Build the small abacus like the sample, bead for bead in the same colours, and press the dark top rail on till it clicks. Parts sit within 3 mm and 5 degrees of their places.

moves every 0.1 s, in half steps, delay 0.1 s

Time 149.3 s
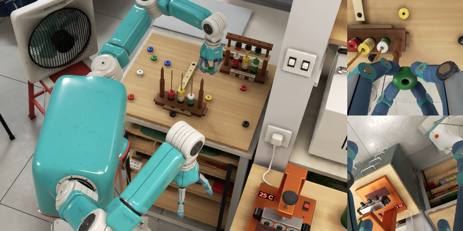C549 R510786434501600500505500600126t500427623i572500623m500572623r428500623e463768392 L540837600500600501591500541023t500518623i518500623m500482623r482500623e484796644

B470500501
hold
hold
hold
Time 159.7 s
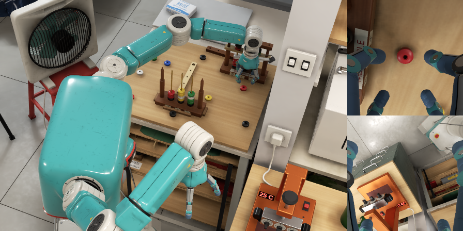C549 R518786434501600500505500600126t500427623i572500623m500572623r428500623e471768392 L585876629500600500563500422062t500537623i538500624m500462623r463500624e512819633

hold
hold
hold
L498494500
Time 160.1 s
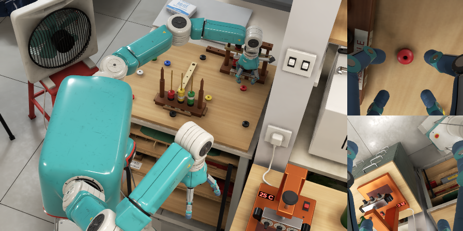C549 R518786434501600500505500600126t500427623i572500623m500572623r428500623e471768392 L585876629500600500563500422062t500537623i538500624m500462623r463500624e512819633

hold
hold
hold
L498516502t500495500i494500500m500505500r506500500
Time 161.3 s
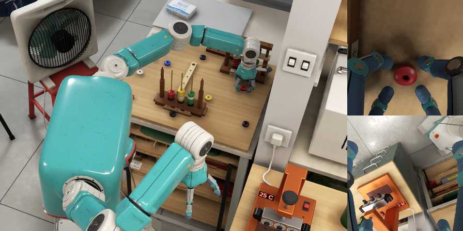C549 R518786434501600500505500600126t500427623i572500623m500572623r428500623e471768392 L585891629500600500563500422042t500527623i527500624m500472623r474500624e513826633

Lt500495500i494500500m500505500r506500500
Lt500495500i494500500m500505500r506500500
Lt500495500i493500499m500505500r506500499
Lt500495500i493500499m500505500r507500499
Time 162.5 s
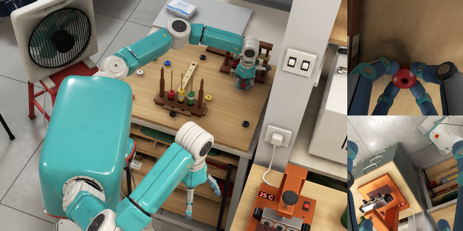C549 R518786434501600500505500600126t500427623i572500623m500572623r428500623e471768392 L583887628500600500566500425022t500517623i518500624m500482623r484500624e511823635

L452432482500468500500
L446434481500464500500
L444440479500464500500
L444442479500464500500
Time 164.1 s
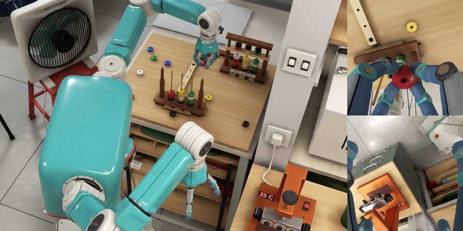C549 R518786434501600500505500600126t500427623i572500623m500572623r428500623e471768392 L538841611500600500598500518022t500517623i518500624m500482623r484500623e478799651

L460486485500474500500
L469492490500480500500
L479494493500486500500
L489496495
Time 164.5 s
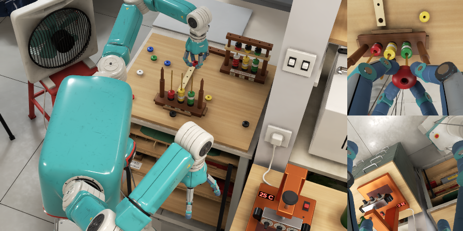C549 R518786434501600500505500600126t500427623i572500623m500572623r428500623e471768392 L529838608500600501593500538022t500517623i518500624m500482623r484500623e473798652

L496498498
Li489501495r510501496
hold
hold
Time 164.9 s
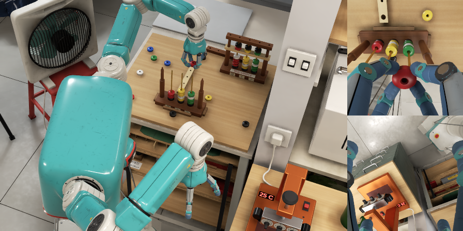C549 R518786434501600500505500600126t500427623i572500623m500572623r428500623e471768391 L528837607500600501591500540022t500517623i518500624m500482623r484500623e473798652

Li489501495r510501496
Li489501495r510501496
Li489501495r510501495
L498498500i489501495r510501495
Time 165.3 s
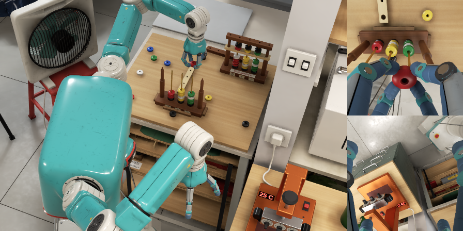C549 R518786434501600500505500600126t500427623i572500623m500572623r428500623e471768391 L528837607500600500592500540022t500517623i518500624m500482623r483500624e473798652

Li489501495r510501495
L498498500500498500500i489501495r510501496
Li489501495r510501496
Li489502495m499507497r510502496 B496500500
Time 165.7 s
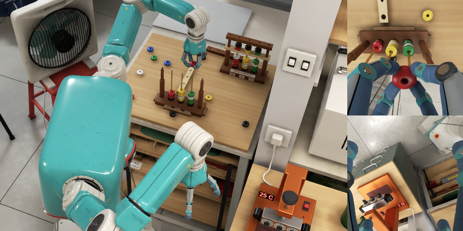C549 R518786434501600500505500600126t500427623i572500623m500572623r428500623e471768391 L528838607500600500591500541022t500517623i518500624m500482623r483500623e473798652

Li489502495m499507497r510502496 B484500500
Li489502495m499507497r510502495 B469500500
L490494501i489502495m499507497r510502495 B460500498
Li489502495m499507497r510502495 B460500498
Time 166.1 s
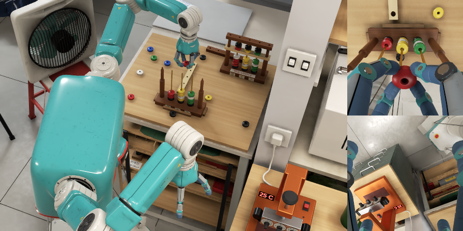C549 R509786435501600500505500600126t500427623i572500623m500572623r428500623e464768392 L518838608500600500591500541022t500517623i518500624m500482623r483500623e465798653

Li489502495m499507497r510502496 B469500498
Li489502495m499507497r510502496 B484501498
Li489502495m499507497r510502496
Li490502495m499507497r510502496
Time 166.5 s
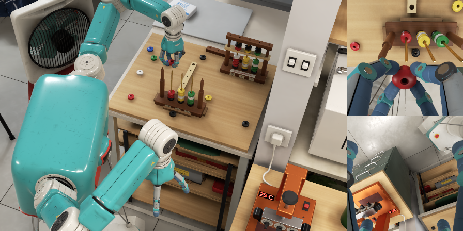C549 R497786435501600500505500600126t500427623i572500623m500572623r428500623e452768393 L508837608500600500591500541022t500517623i518500624m500482623r483500623e453798654

Li490502495m499507497r510502495
Li490502495m499507497r510502495
Li490502495m499507497r510502495
Li489502496m499507497r510502496
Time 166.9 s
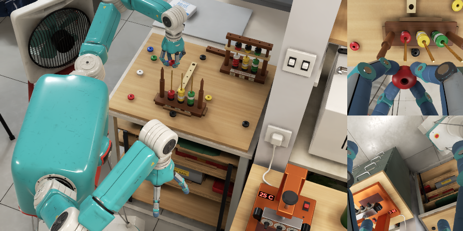C549 R497786435501600500505500600126t500427623i572500623m500572623r428500623e451768392 L508837608500600500591500541022t500517623i518500623m500482623r484500623e453798653

Li489502496m499507497r510502496
Li489502496m499507497r510502496
Li489502496m499507497r510502496
L500500500i489502495m499507497r510502495 B500500500
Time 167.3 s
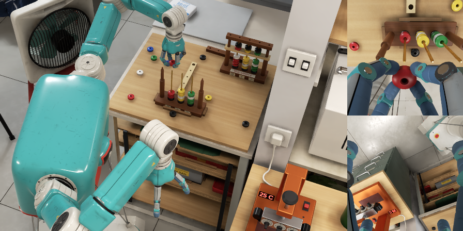C549 R498786435501600500505500600126t500427623i572500623m500572623r428500623e451768392 L508838608500600500591500541022t500517623i518500624m500482623r483500623e453798653

L498514500i489502495m499507497r510502495
L496530501i489502495m499507497r510502495
L498532502i490502495m499507497r510502496
L498526502i490502495m499507497r510502496
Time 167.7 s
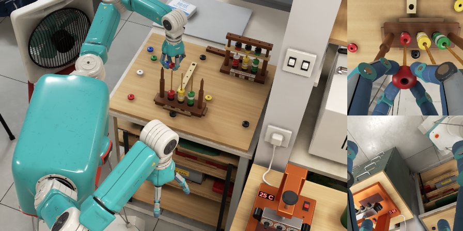C549 R498786435501600500505500600126t500427623i572500623m500572623r428500623e451768392 L508842608500600501591500541022t500517623i518500624m500482623r483500623e453799654

L498520500i490502495m499507497r510502496
L498518500i490502496m499507497r510502496
L498524500i490502496m499507497r510502496
L498534500i490502496m499507497r510502496
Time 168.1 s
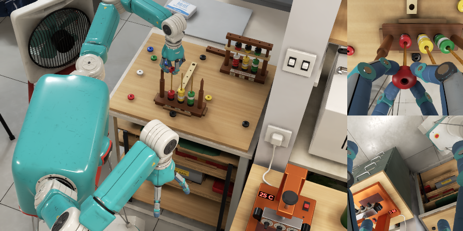C549 R498786435501600500505500600126t500427623i572500623m500572623r428500623e451768392 L508847608500600501591500541022t500517623i518500623m500482623r483500623e452799654

L500554500i490502496m499507497r510502496
L500574500i490502496m499507497r510502496
L498572500i490502496m499507497r510502495
L498556500i490502496m499507497r510502495
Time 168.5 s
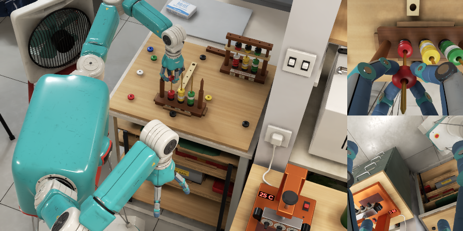C549 R498786435501600500505500600126t500427623i572500623m500572623r428500623e451768392 L508861608500600501591500541022t500517623i518500623m500482623r483500624e452801655

L498532500i490502496m499507497r510502495
Li490502496m499507497r510502496
Li490502496m499507497r510502496
Li490502496m499507497r510502496
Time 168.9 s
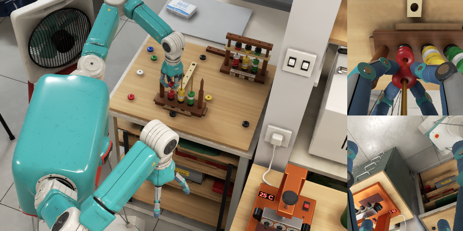C549 R498786435501600500505500600126t500427623i572500623m500572623r428500623e451768392 L508867608500600500591500541022t500517623i518500624m500482623r484500623e453803655

Lt500495498i492502497m499505498r508502497
Lt500498499i497501499m500502499r503501499
Lt500501500i501500500m500499500r499500500
Lt500502500i502500500m500498500r498500500
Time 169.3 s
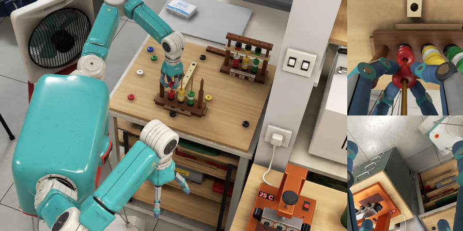C549 R498786435501600500505500600126t500427623i572500623m500572623r428500623e451768392 L508867608500600500591500541023t500518623i519500624m500481623r483500624e453803655

Lt500503500i503500500m500497500r497500500
Lt500504500i504500500m500496500r496500500
Lt500511500i510500500m500489500r488500500
Lt500517500i517500499m500482500r482500499
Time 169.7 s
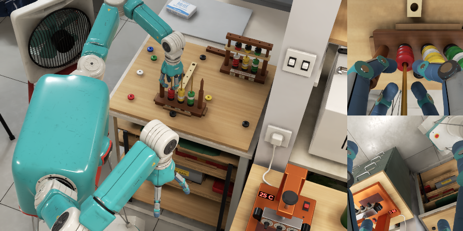C549 R498786435501600500505500600126t500427623i572500623m500572623r428500623e451768392 L508867608500600500591500541030t500521623i522500624m500478623r480500624e453803655

Li514500499m500486500
hold
Lm500496500
hold
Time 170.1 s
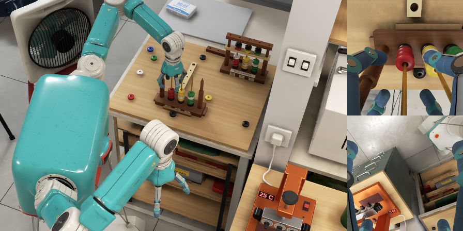C549 R498786435501600500505500600126t500427623i572500623m500572623r428500623e451768392 L508867608500600500591500541060t500537623i537500623m500463623r464500623e453803655

hold
hold
hold
L498486500
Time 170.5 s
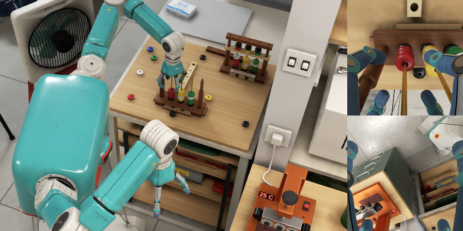C549 R498786435501600500505500600126t500427623i572500623m500572623r428500623e451768392 L508867608500600500591500541062t500537623i537500623m500462623r463500623e453803655

L498472500
L500454502
L500438502
L500420500
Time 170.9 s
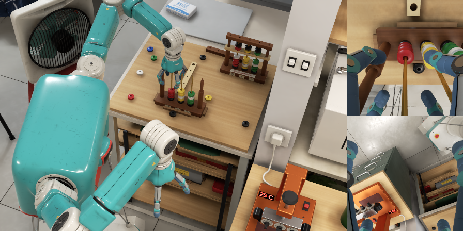C549 R498786435501600500505500600126t500427623i572500623m500572623r428500623e451768392 L508860608500600500591500541062t500537623i537500623m500462623r463500623e452802655

L500406502
L501408524
L500422550
L501442575
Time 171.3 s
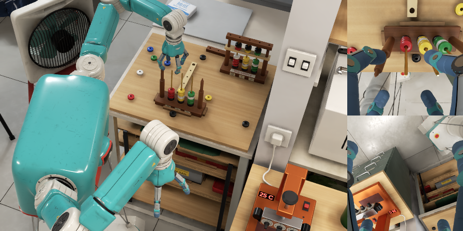C549 R498786435501600500505500600126t500427623i572500623m500572623r428500623e451768392 L508841612500600500591500541062t500537623i537500623m500462623r463500623e451799654

L503462589
L502486597
L501504599500500500500
L501510589
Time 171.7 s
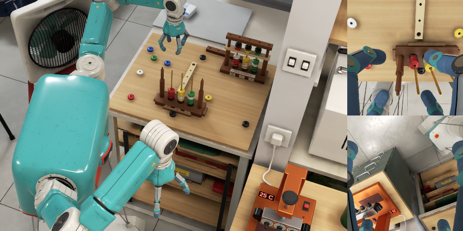C549 R498786435501600500505500600126t500427623i572500623m500572623r428500623e451768392 L509835631500600500591500541062t500537623i537500623m500462623r463500623e443798655

L501508575
L501504557
L501502540
L501502522
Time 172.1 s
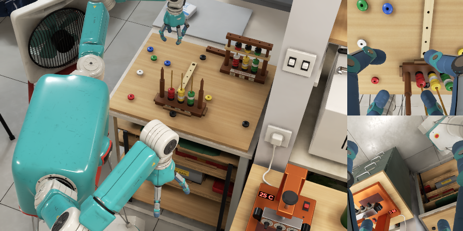C549 R498786435501600500505500600126t500427623i572500623m500572623r428500623e451768392 L510837646500600500591500541062t500537623i537500623m500462623r463500623e439798656

hold
hold
L498496498
hold
